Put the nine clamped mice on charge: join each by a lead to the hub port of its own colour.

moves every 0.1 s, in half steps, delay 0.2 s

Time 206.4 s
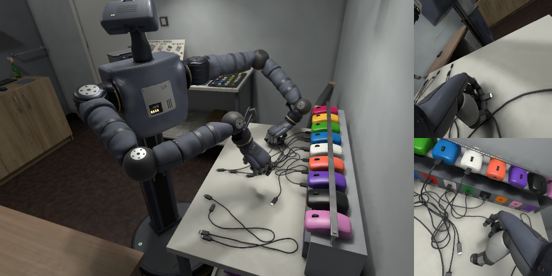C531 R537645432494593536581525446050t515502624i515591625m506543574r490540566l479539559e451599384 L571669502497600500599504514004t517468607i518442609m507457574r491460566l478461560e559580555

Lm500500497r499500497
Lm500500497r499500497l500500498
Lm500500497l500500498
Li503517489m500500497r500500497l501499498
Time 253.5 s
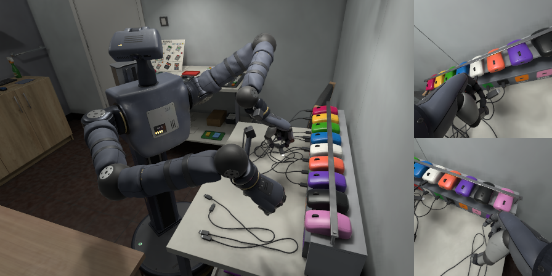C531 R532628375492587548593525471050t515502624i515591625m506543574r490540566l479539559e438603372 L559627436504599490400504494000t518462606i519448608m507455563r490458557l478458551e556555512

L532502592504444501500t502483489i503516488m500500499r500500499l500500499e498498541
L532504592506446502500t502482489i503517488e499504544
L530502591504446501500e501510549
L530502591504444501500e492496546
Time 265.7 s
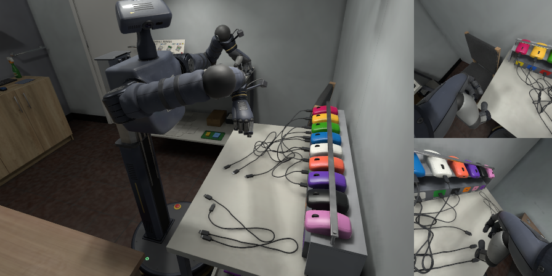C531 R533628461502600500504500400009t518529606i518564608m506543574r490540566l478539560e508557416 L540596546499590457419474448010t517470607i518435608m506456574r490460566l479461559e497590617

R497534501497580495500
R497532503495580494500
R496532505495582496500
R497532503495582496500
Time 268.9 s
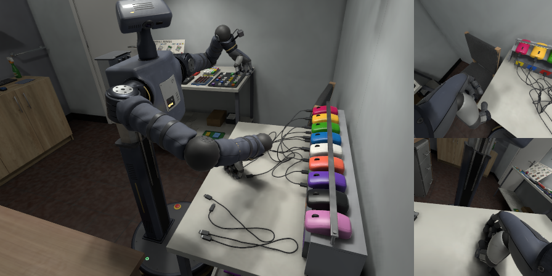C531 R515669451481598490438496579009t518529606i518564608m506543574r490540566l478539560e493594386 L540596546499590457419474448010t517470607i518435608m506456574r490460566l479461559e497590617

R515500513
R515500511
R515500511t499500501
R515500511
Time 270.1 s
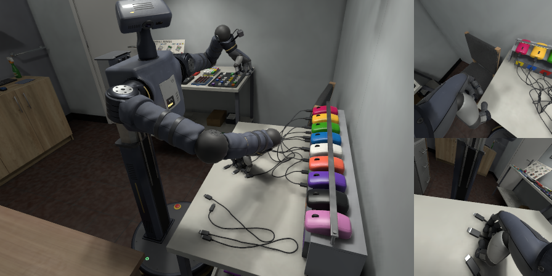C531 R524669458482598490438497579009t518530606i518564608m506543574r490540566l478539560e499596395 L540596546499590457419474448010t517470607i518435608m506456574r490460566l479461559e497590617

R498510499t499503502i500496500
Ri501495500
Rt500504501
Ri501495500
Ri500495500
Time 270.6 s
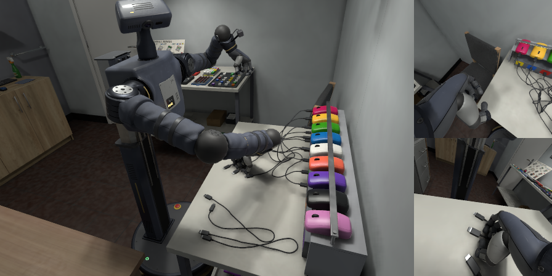C531 R525669458482598490438497579006t518531605i518561608m506543574r490540566l478539560e499596395 L540596546499590457419474448010t517470607i518435608m506456574r490460566l479461559e497590617

R496510501t499502501i500495500
Rt499502501i500496500
Rt499503501i500496500
Ri500496501
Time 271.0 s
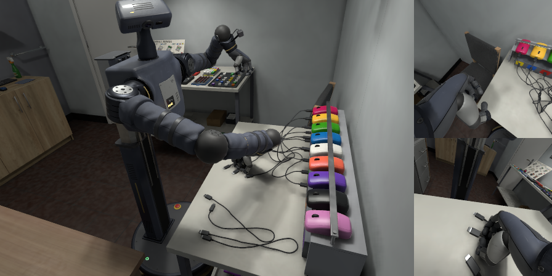C531 R524669458482598490438497579000t518535605i519556607m506543574r490540566l478539560e499596395 L540596546499590457419474448010t517470607i518435608m506456574r490460566l479461559e497590617

Rt499503502
Rt500498501i500501500
Rt500503499i501497498m500500499r500500499l500500499
Ri501496498m500500498r500500498l501500498
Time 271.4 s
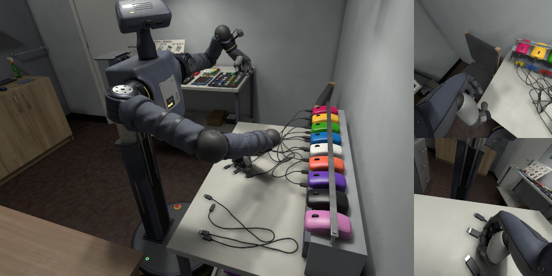C531 R524669459482598490438497579000t518537606i519552608m506543574r490540566l478539560e499596395 L540596546499590457419474448010t517470607i518435608m506456574r490460566l479461559e497590617

Rm500500497r500500497
Rt500503500l501501498
hold
Rt500505499i501495498m500500498r500501498l500501498
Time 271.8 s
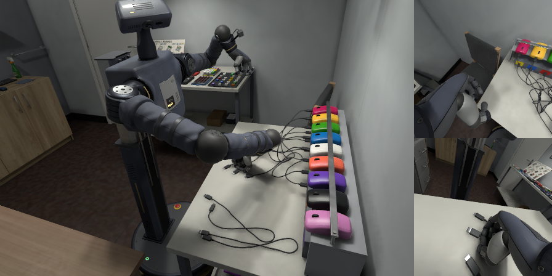C531 R524669459482598490438496579000t518537605i520552607m506543572r490540564l479539558e499596395 L540596546499590457419474448010t517470607i518435608m506456574r490460566l479461559e497590617

hold
Rt500506498i501494497m500500498r500501498
hold
Rt500507497i500493496m500500498l500500499
hold
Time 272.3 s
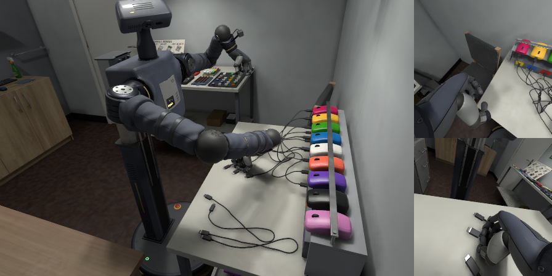C531 R524669459482598490438496579000t519538605i520552607m506543570r490541562l479540556e499596395 L540596546499590457419474448010t517470607i518435608m506456574r490460566l479461559e497590617

Rt500508496i501492495r500500499l500500499
Rt500506498i501494497
Rt500502500i501497499
R497508495m500500501r500500501l501500501
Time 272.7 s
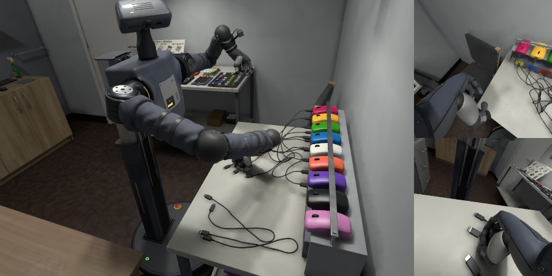C531 R524669459482598490438496579000t518538605i519552607m506543568r490541561l478540555e499596395 L540596546499590457419474448010t517470607i518435608m506456574r490460566l479461559e497590617

R496502486500496500500
R496492472500492500500
R496478453500490500500t500503499m500500502r500500501
R495464442500486500500i500496498
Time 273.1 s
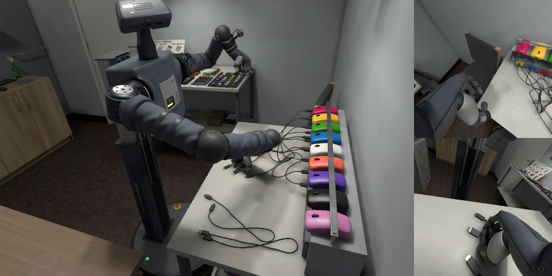C531 R524669458482598490438497578000t518537605i520552608m506543568r490541561l479540556e499596395 L540596546499590457419474448010t517470607i518435608m506456574r490460566l479461559e497590617

R497462436500482500500t500504499m500501500
R498466432499480502500t500505498i500495497m500501498r500500498l500500499
R499470429499480502500t500504499i501496498
R502472427500478500500m500500499
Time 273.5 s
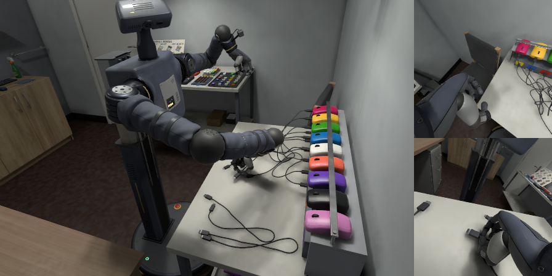C531 R524663446484598488430497571000t518537606i519552608m506543570r490541562l479540556e496591389 L540596546499590457419474448010t517470607i518435608m506456574r490460566l479461559e497590617

R502476427500478500500
R502480427498478499500t500504498i501495497
R503486436497480501500t500505498
R504492449499484502500t500506497i500494496m500500499r499501499l500500499
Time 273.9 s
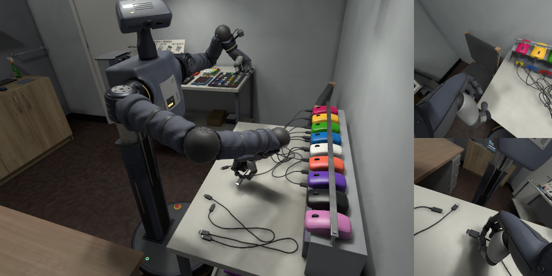C531 R524657430485598486419496559000t518538606i520552608m506544568r490541560l479540555e493586383 L540596546499590457419474448010t517470607i518435608m506456574r490460566l479461559e497590617

R503496470500490500500i500493496m500500498r499501498
Ri501493496l500501498
Rt501507496i502492495m500500498r500501498
Rt501508496m500500498l500501498
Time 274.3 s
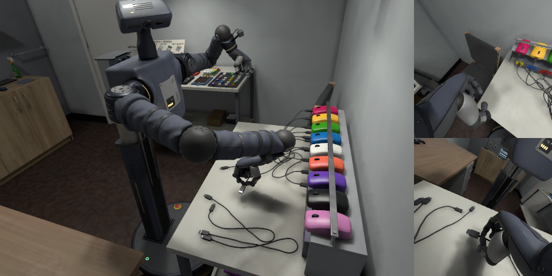C531 R525655419487598484413496549000t518538606i519552608m506544567r490542559l478540554e491584381 L540596546499590457419474448010t517470607i518435608m506456574r490460566l479461559e497590617

Rt501509495i502491494m500501498r500501498
R501500498m500501498 L501504498
R502500486500494500500 L507520492
R507500471500488500500m500500499l500500499 L514542483501500504500
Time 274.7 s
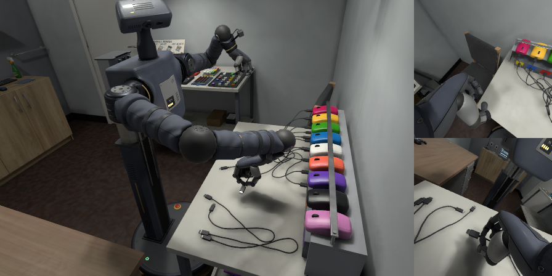C531 R525655419487598484413496549000t518538606i519552608m506544565r490543557l478542552e491584381 L540596546499590457419474448010t517470607i518435608m506456574r490460566l479461559e497590617

R513498452500480500500r500500499 L521566473502500507500
R516498436500472500500 L526582464503498505500
R517498438500466500500e508480507 L523582459501500503500
R520498450500462500500e515470513 L521572460501500503500e516350495
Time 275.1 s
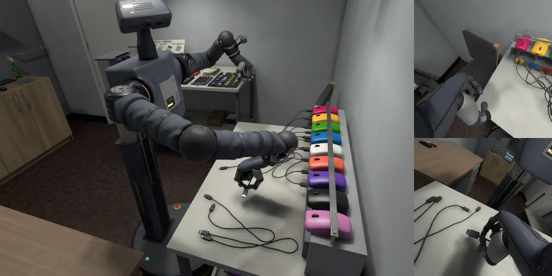C531 R526654413489598483409496541000t518538606i519552608m507545563r490543556l478542551e491584381 L543605543496591458419472448010t517470607i518435608m506456574r490460566l479461559e497588618

R521498460500458500500t501510494i502490493e516474516 L519564460504500501500e542326465
R521500473500454500500t501509495i502491494 L517558445506506500500
R524500482500452500500 L516552428507510498500
R526502491500448500500 L513544412508514496500
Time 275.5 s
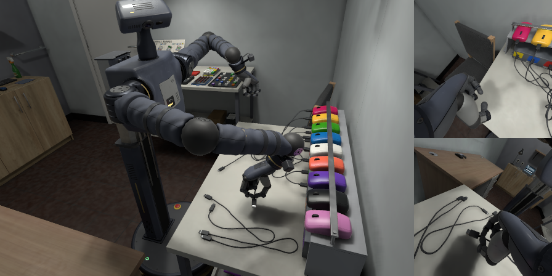C531 R531654401494598481401496514000t518538606i519552608m507545563r490543556l478542551e494579383 L548622535494592460420472447010t517470607i518435608m506456574r490460566l479461559e502560615

R525502501502442501500 L508534395511520491500
R526500510502438501500 L501526383515522486500
R528500511500436500500 L493522376517522485500e592500340
R526502510500440500500 L485520386519522481500e582554373
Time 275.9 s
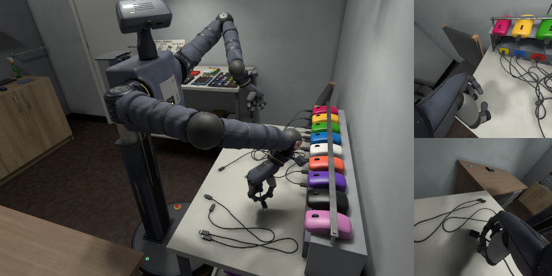C531 R537654399501598481403496474000t518538606i519552608m507545563r490543556l478542551e497577387 L551632517493595468414478454010t517470607i518435608m506456574r490460566l479461559e524539589

R524504512502452501500 L483518419516516484500e564590422
R523504514500458500500 L491508463509506490500e536564472
R520502510500466500500
R509500505
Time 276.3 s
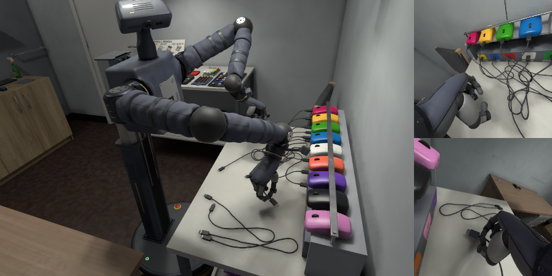C531 R543655401508598484423496436000t518538606i519552608m507545563r490543556l478542551e499574390 L549636494501598482406495465010t517470607i518435608m506456574r490460566l479461559e542547561

R500500500500496500500
hold
hold
hold
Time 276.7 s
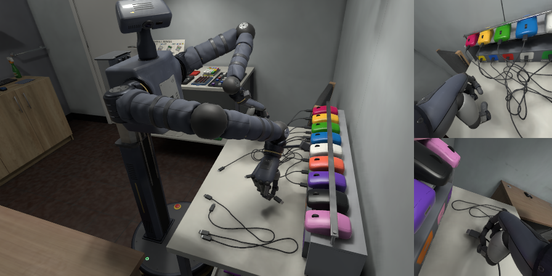C531 R545655403511598485434496425000t518538606i519552608m507545563r490543556l478542551e499574391 L548636494503599484406497465010t517470607i518435608m506456574r490460566l479461559e543550560

L505498506
L512492514501500498500
L521486526504498495500
L528478536506496494500
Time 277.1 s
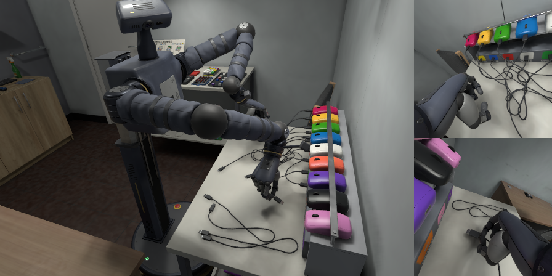C531 R545655403511598485434496425000t518538606i519552608m507545563r490543556l478542551e499574391 L549636494503599483406497465010t517470607i518435608m506456574r490460566l479461559e543550560

L537472549506496494500
L542466561507496492500e471490564
L543460570509494490500e467494571
L542458578509494490500
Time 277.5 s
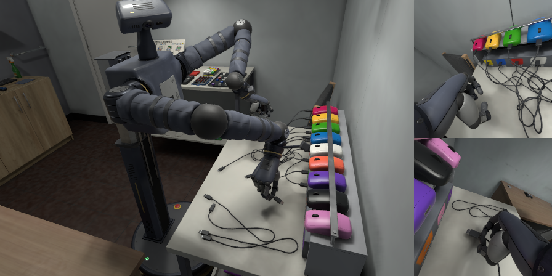C531 R545656403511598485434496425000t518538606i519552608m507545563r490543556l478542551e499574391 L555632502507599487407502463010t517470607i518435608m506456574r490460566l479461559e539546568

L540458586509492492500
L534458592510492495500
L526460596510492495500
L516464595508494496500
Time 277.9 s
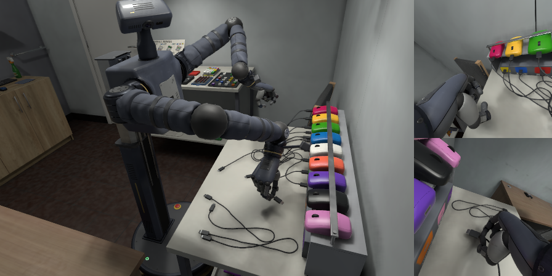C531 R545656403511598485434496425000t518538606i519552608m507545563r490543556l478542551e499574391 L565623519514599494409510460010t517470607i518435608m506456574r490460566l479461559e530545585

L509472593504494499500
L500482586501496503500
L495492576501500504500
L489502562498502506500
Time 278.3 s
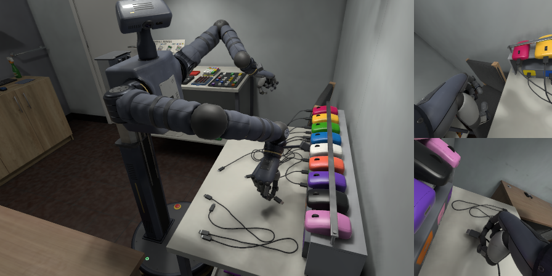C531 R545655403511598485434496425000t518538606i519552608m507545563r490543556l478542551e499574391 L569615540516599499411514456010t517470607i518435608m506456574r490460566l479461559e515550604

L486510546496506505500
L485514529494510506500
L485520514492514506500
L486522498492518506500e471604506
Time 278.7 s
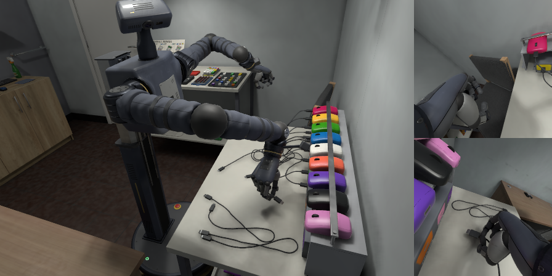C531 R545655403511598485434496425000t518538606i519552608m507545563r490543556l478542551e499574391 L567615554512599497410510457010t517470607i518435608m506456574r490460566l479461559e501569617

L487522481491520503500e482614492
L492520466489524503500e491612482
L492518460489526501500e499596470
L494512454490526499500e504588466
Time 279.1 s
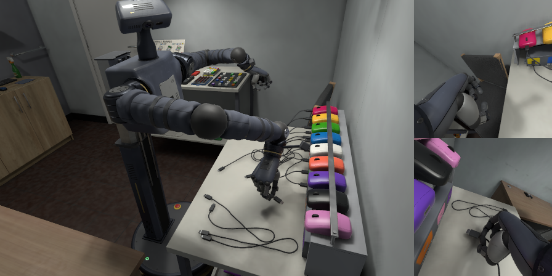C531 R545655403511598485434496425000t518538606i519552608m507545563r490543556l478542551e499573391 L563620554507599489405503469010t517470607i518435608m506456574r490460566l479461559e494591618

L495506450490524497500e510580461
L497502451493524496500e513568460
L498500453493522496500e514556462
R500500500 L497498457493520496500e513546464
